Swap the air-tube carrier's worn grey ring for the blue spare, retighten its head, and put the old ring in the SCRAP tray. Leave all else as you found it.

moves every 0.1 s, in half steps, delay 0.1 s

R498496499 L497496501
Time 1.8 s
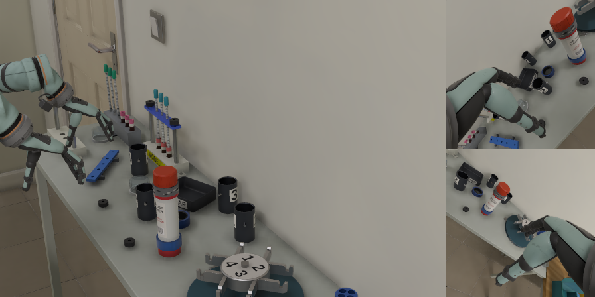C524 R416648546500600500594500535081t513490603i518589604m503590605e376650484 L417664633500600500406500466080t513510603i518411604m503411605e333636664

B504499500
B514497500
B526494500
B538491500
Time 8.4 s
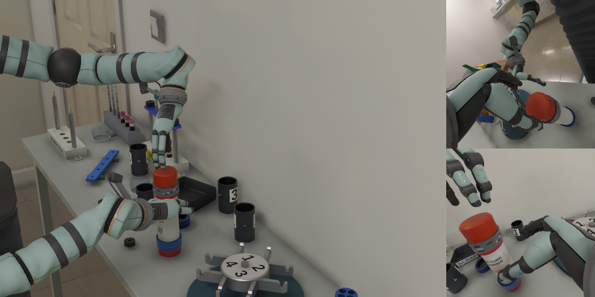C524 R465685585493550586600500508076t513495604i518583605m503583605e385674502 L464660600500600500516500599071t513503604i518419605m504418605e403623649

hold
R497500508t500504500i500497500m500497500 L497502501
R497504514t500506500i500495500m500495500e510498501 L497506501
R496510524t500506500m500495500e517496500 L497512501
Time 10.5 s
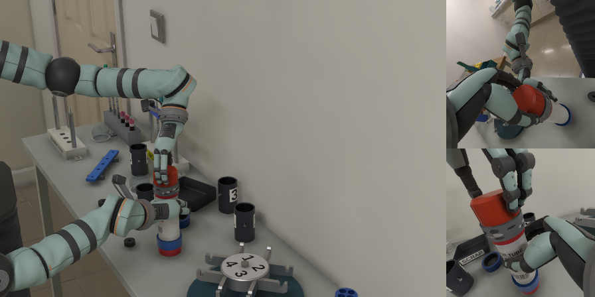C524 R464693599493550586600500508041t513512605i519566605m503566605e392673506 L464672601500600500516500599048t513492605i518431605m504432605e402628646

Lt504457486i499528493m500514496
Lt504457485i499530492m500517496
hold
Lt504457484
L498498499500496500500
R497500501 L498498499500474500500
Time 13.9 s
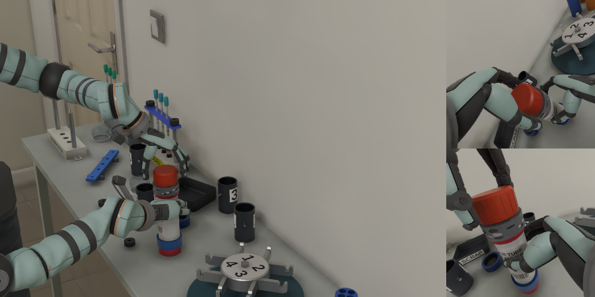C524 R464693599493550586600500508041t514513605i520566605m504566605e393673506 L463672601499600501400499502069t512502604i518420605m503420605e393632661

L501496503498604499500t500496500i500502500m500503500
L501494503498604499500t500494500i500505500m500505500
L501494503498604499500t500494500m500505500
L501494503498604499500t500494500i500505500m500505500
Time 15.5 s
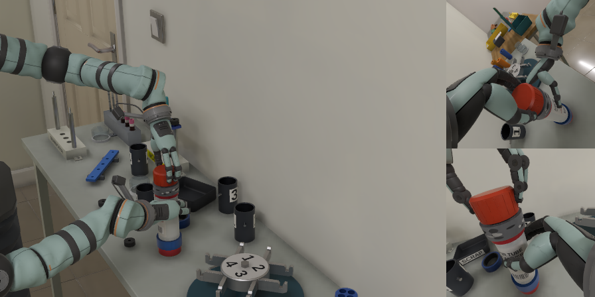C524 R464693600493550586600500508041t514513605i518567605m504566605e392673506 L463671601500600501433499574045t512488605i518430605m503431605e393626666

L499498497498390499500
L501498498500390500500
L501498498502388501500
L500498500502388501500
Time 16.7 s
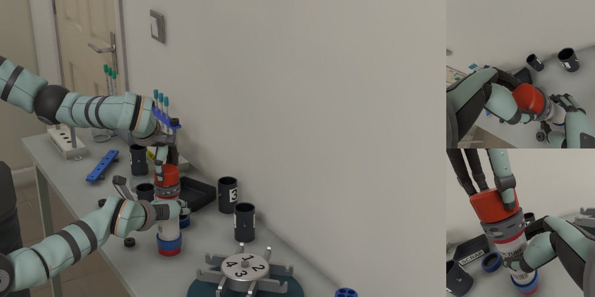C524 R464693599493550586600500508041t515513605i518567605m504566605e393673506 L464671600501600499470499405045t513488605i518430605m503431605e398640623

L495498502502500501500
L497498501
hold
hold
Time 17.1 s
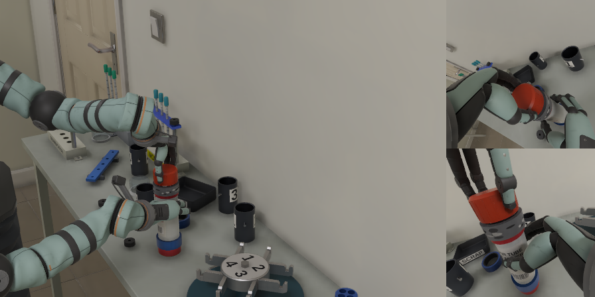C524 R464693599493550586600500508041t514513605i518567605m504566605e393673506 L464671601500600500470500404045t513488605i518430605m503431605e398640623

Lt503477495i499515498m501508498
L497498501500502500500t499500500i500501500m500501500
L497498501500506500500t500501500i500499500m500499500e504494514
Rt501542483 L497498501500512500500t500501500i500498500m500498500e508490526
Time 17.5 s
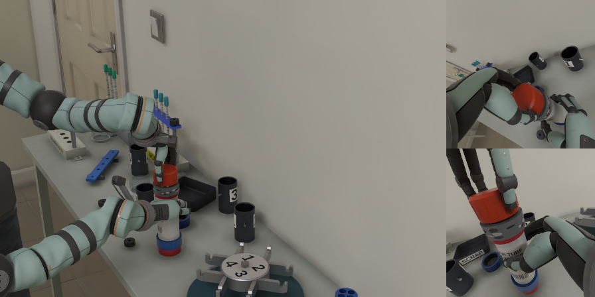C524 R464693599493550586600500508041t514513605i518567605m504566605e393673506 L464671601500600500468500405049t513491605i518429605m503430605e398640624

L499496502500532500500t500501500i500498500m500498500e511480557
L499496504500554500500t500501500i500498500m500497500
L499498504499578502500t500510499i500493500m500492500
L497498503499596502500t500514499i500488500m500489500
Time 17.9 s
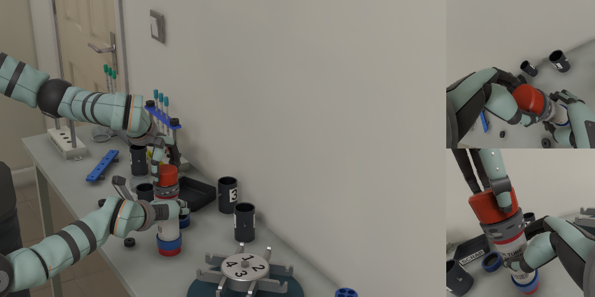C524 R464693599493550586600500508041t514513605i518567605m504566605e392674506 L464671601500600501435500424056t513494605i518425605m503426605e399637639

L497496503497602501500t500510499i500492500m501492500
L497496501497604501500t500503500i500498500m501498500
L499496502498606499500t500498500i499503500m501502500
L499496502498606499500i499503500m500502500
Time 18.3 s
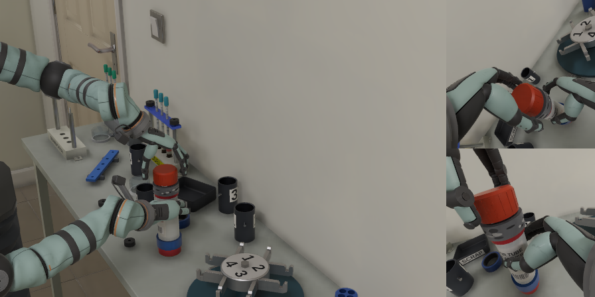C524 R464693599493550586600500508041t514513604i518567605m504566605e392673506 L463671601499600501400499502070t513502604i518419606m504420605e395632658

L499496502498604499500
L501496503498604499500t500496501i500501500m500502500
L502496501498604499500t500493501i500504500m500505500
L502496501498604499500
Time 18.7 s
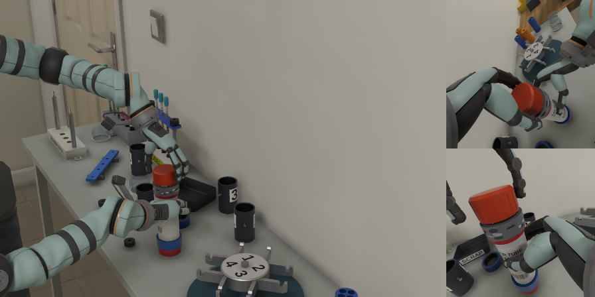C524 R464693599493550586600500508041t514513604i518567605m504566605e392673506 L463671602500600501431499572062t513497605i517422606m504423605e393627666

L502494501498604499500i500504500m500505500
L500494500497602501500t500497500i500504500m500505500
L499496497498592499500i500504500m500505500
L499496497498576499500i500504500m500500499
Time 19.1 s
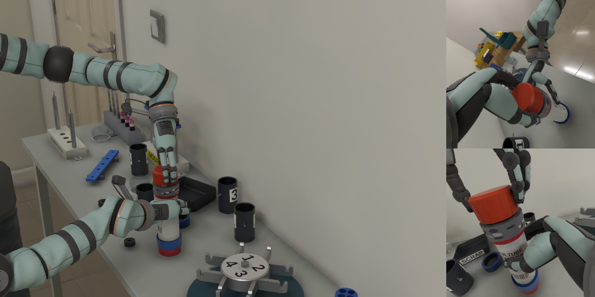C524 R464693599493550586600500508041t514513605i518566605m504566605e392674506 L464671602500600500489500599054t513494605i517426606m503428605e399625657

L499496497500552500500t500498500i500504500m500499500
L496498499500526500500t500497500i500499500
L497498501500488500500
L497496501502452501500t500497500
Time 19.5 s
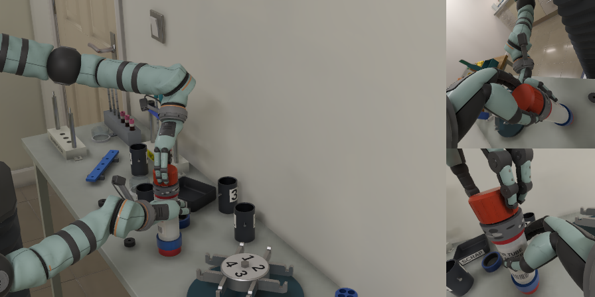C524 R464693599493550586600500508041t514513605i518567605m504566605e392674506 L464671601500600500508500600053t513492605i517427606m503427605e402624652

L497496503502420501500t500501500i501500500
L497498501501398498500t501485498i500511499m500506499
L496498499499390497500t502469493i500522497m500512498e465502556
L496496499498390499500t504460486i499529494m500515497
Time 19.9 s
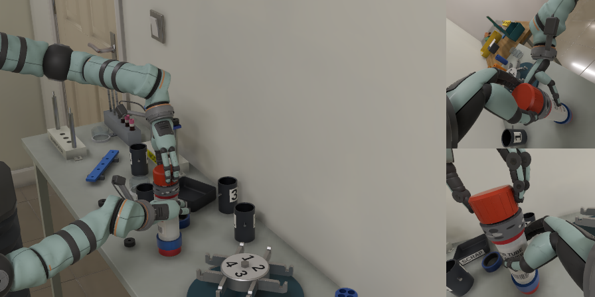C524 R464693600493550586600500508041t514513604i518567605m504566605e392673506 L463671602499600501433499574046t512488605i518428605m503429605e394625665

L498496499498390499500
L499496497498390499500t505459484i498531492m501517496
L499496497500390500500
L501496498501388498500e523526440
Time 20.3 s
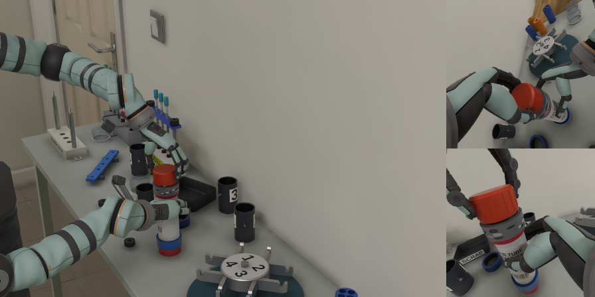C524 R464693600493550586600500508041t514513604i518567605m504566605e393673506 L463671601499600499401499512045t512487605i517429605m503430605e395626663

L501496498503388499500
L500496500502388501500
L500496500502388501500
L500496500504394499500e525508401
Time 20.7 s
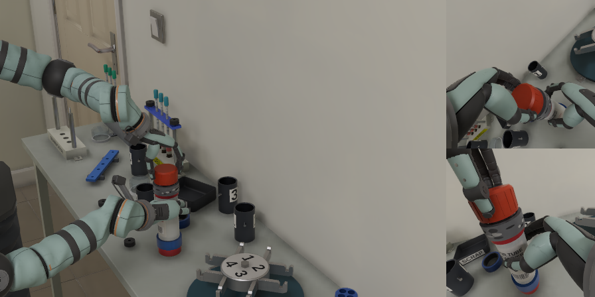C524 R464693600493550586600500508041t514513604i518567605m504566605e393673506 L464671601499600498426498433045t512488605i517429605m503431605e400632645

L498496499504416499500e521492423
L501492496503440499500e496530416
L500494500501456498500t503469491i500521497m500511498e469568398
L494498504502476501500t501490499i500506500m500503500
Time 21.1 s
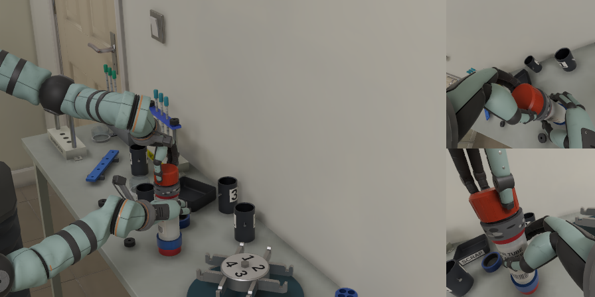C524 R464693599493550586600500508041t514513605i518567605m504566605e393674506 L464671600500600499469499405046t512489605i518430605m503431605e399639626

L492498504502494501500t500501500i500499500m500499500
Rt500542483m500485497 L495496502501504498500t500501500i499499500m500499500
L499496502501514498500t500501500i499498500m500498500e505492527
L499496502500534500500t500501500i500498500m500497500e513478560
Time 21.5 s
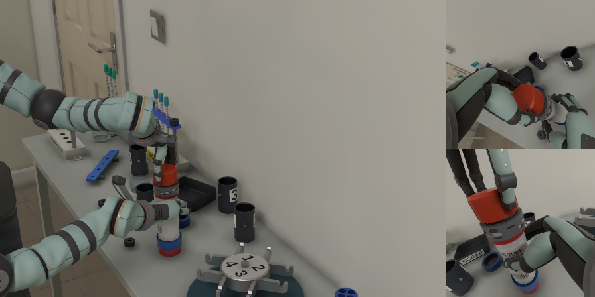C524 R464693599493550586600500508041t513513604i518567605m504567605e393673506 L464670601500600500462500407051t512492605i517427605m503428605e399640626

L497498503500556500500t500506499i500494500m500494500
L497498503500580500500t500513499i500490500m501489500
L497498501499598502500i500491500
L497498501499604502500t500505500i500496500m500496500
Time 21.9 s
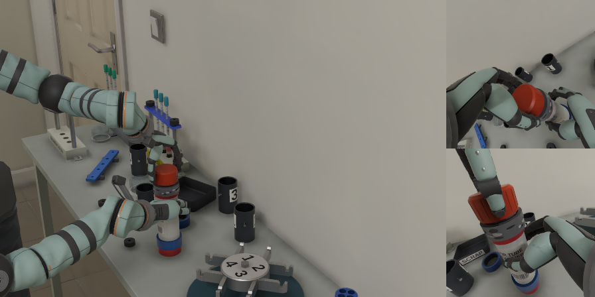C524 R464693599493550586600500508041t513513604i518567605m504567605e392673506 L464671601500600501421500439071t512502604i517418605m503419605e399635645

L499498502497606501500i500501500m500501500
L499496502497606501500t500498501i500503500
L499494502498606499500
L498496499498604499500m500501500
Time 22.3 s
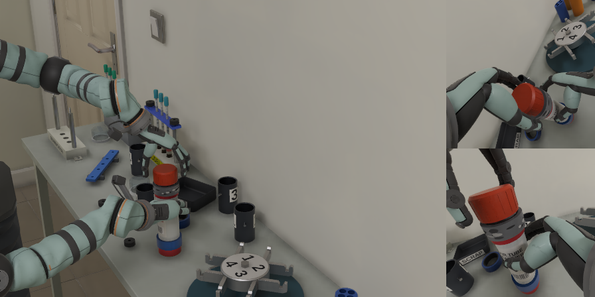C524 R464693599493550586600500508041t513513604i518567605m504567605e392673506 L463671601499600501401499514070t512502605i517420605m503420605e394630662

L500496500498604499500t500497500i500503500m500503500
L499496502497606501500t500497500i500505500m500505500
L501496503497604501500t500497500i500505500m500505500
L503494499498604499500t500497500i500505500m500505500e523500466
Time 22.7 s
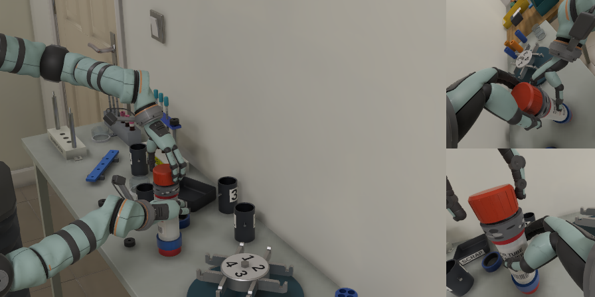C524 R464693599493550586600500508041t513513604i518567605m504567605e392673506 L464671602499600501448498585061t512499605i517425605m503425605e394626665

L501494498498602499500t500497500i500505500m500505500
L499496497497590501500t500497500i500505500m500505500
L499496497498574499500t500497500i501500500m500505500
L498496499498550499500t500497500m500500499
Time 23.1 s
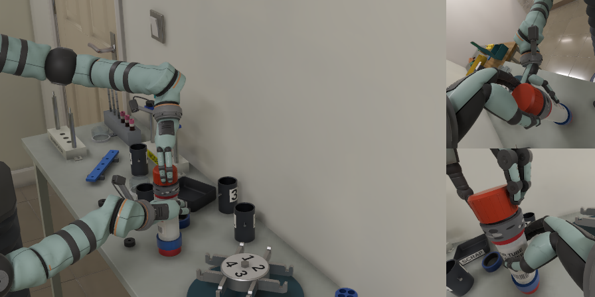C524 R464693599493550586600500508041t513513604i518567605m504567605e392674506 L464671601500600500508500600054t512495605i518427605m503429606e401624653

L497498501500522500500t500497500m500499500
L497496501502484501500t500497500i500499500
L497498501502448501500t500497500
L497498503501418498500t500496500
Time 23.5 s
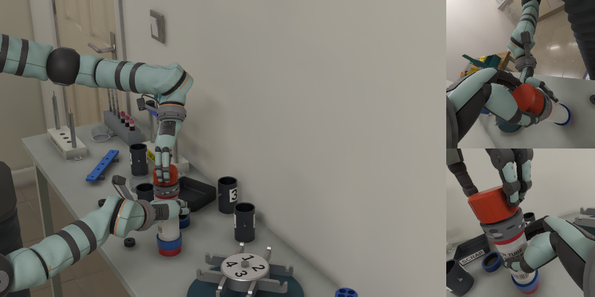C524 R464693599493550586600500508041t513513604i518567605m504567605e392674506 L464670601499600501494499600053t512492605i518426605m503428605e400625655

L497498503501398498500
L496496501498390499500t500497500
L497496497498390499500t500497500
L497496497498392499500t501500500i500501500e494506504
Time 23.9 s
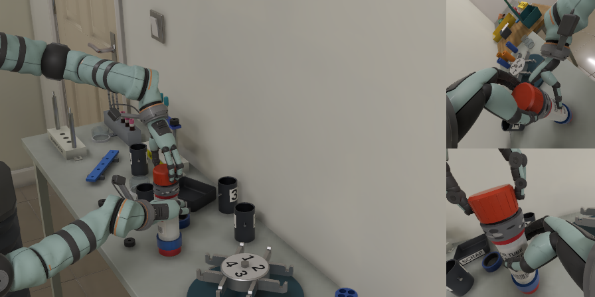C524 R464693600493550586600500508041t513513604i518567605m504567605e392673506 L463671601499600501425499566051t512490605i518426605m503427606e393624667

L499496497498390499500t502483498i499513500m500507499
L501498498501388498500t504467491i499523497m500513497
L501498498501388498500t504459485i499529495m500516497
L501496498502388501500
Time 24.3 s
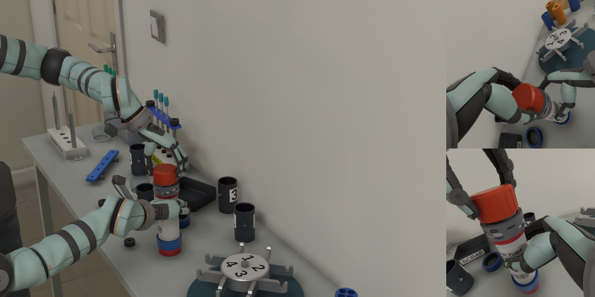C524 R464693599493550586600500508041t513513604i518567605m504567606e393673506 L463670601500600499401500488046t512487605i518428605m503430605e396629659

L500496500502388501500t505459483i499530493m501516496
L500496500503388499500
L500496500502396501500t505458483e524508402
L498496499504420501500e522490425
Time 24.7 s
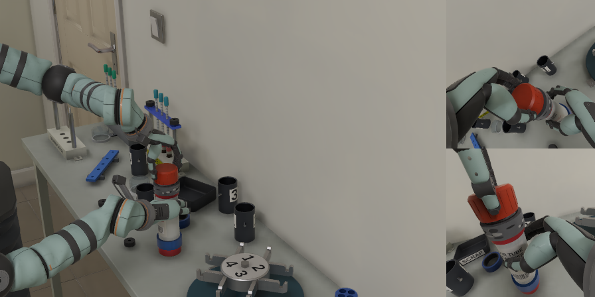C524 R464693600493550586600500508041t513513604i518567605m504567606e393673507 L464670601500600499441499419045t512488604i518429605m503430605e402632640

L501492496503446499500e495528420
Rt502542483i499471491m500484496 L502494501501458498500e467568397
L494498504502474501500
L492498504502490501500
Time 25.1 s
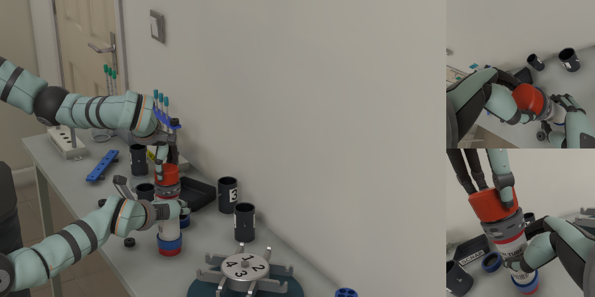C524 R464693599493550586600500508041t513513604i518567605m504567606e393673506 L464670601500600499470499405045t511488604i518429605m503430605e398640623

hold
hold
Lt505467490i499522496m500512498
L497496501500502500500t502488499i500507500m500504500
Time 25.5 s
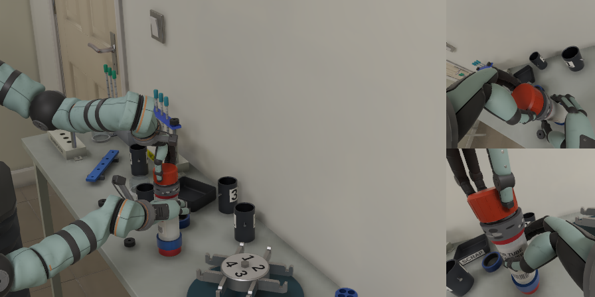C524 R464693600493550586600500508041t513513604i518567605m504567606e393673506 L464670601500600500471500404046t511488604i518429605m503430605e398640622

L497496501500506500500t500501500i500499500m500499500
L497496501500512500500t500501500i500499500m500499500e506492525
L499496502500532500500t500501500i500498500m500498500e513478560
L499498504500556500500t499501500i500498500m500498500
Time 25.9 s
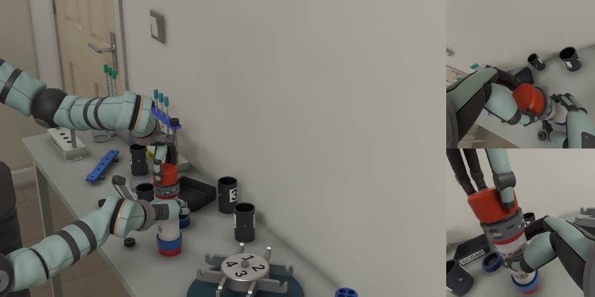C524 R464693599493550586600500508041t513513604i518567605m504567606e393673506 L464670601500600500454500411052t512492605i518427605m503428605e399639629

L497498503500578500500t499505499i500495500m500494500
L497498503499596502500t500512499i500490500m500489500
L497498503499604502500t501512499i499490500m500490500
L497498501497606501500t501506500i499495500m500495500
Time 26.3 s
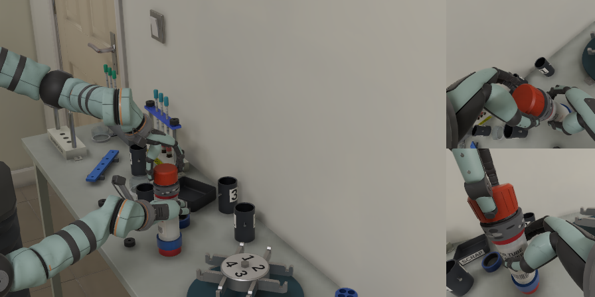C524 R464693599493550586600500508041t513513604i518567605m504567606e392673506 L464670601500600501411500454071t512501604i518418606m503419606e398634650

L498496499497606501500t501500501i499501500m500501500
L500496500498606499500i500504500m500503500
L499496502498606499500t500498500
L499496502498604499500t500498500i500501500m500502500
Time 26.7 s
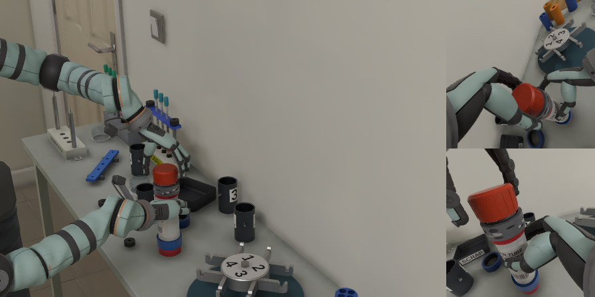C524 R464693599493550586600500508041t513513604i518567605m504567606e392673506 L463671601499600501405499531069t513502605i518420606m503420605e393629664

L499496502498604499500t500496500i500504500m500505500
L500496500497604501500t500496500
L503494499497604501500t500496500i500504500m500505500e522498468
L501496498498602499500t500496500i500504500m500505500
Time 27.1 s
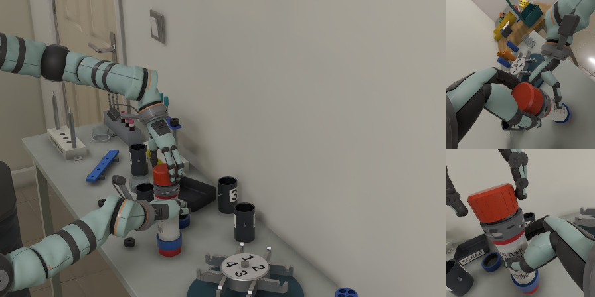C524 R464693599493550586600500508041t513513604i518567605m504567606e392673506 L464670602500600501463499593059t513497605i518424606m503425605e395626663

L499496497498592499500t500496500i500504500m500505500
L499496497498576499500t500496500i500504500m500505500
L498496499498552499500t500496500i500504500m500499500
L497496501500526500500t500496500i500499500m500499500
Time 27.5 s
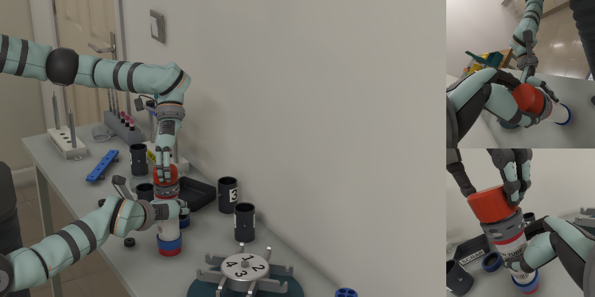C524 R464693599493550586600500508041t513513604i518567605m504567605e392674506 L464670601500600499510501599052t513493605i518428606m503429606e402624652

L497496501502488501500t500496500
L497498501502452501500t500496500
L497498503500420500500t500493500i500504500m500503500
L496498501500398500500t502477496i500516499m501509499
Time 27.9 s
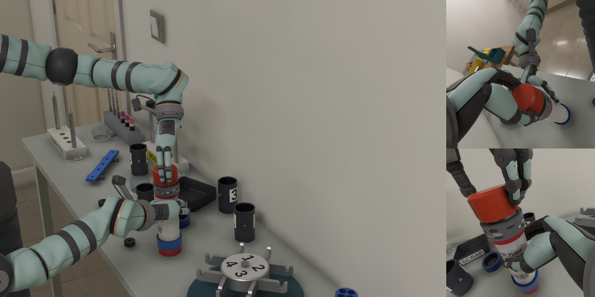C524 R464693599493550586600500508041t513513604i518567605m504567605e392674506 L464670602500600501479499598050t512489605i518426606m503428606e398626659

L496498499500390500500t504464489i499526496m501514497
L496498499499390497500t505460485i499528494m500516496
L497496497499390497500t505459484i499530493m500518496e490506509
L499496497500390500500
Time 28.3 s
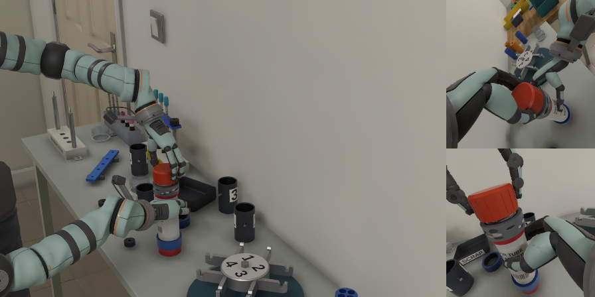C524 R464693599493550586600500508041t513513604i518567605m504567606e393673506 L463670601499600500409499541045t512487605i518428605m503429605e393625667

L499496497500390500500i499530493
L499496497501388498500
L501496498501388498500
L501496498503390499500
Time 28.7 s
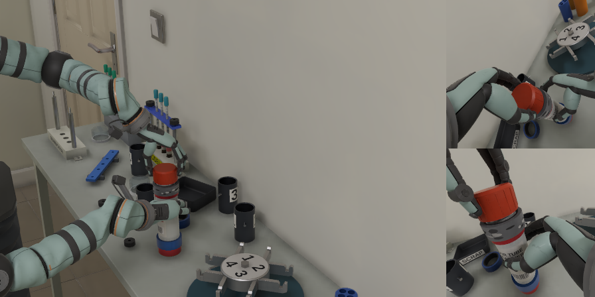C524 R464693599493550586600500508041t513513604i518567605m504567606e393673506 L463670601499600498405499470045t512487605i518429605m503430605e398630656

L500496500504390499500
L500496500504394499500
L500496500503418499500e521494423
L501494496501444498500e501520426
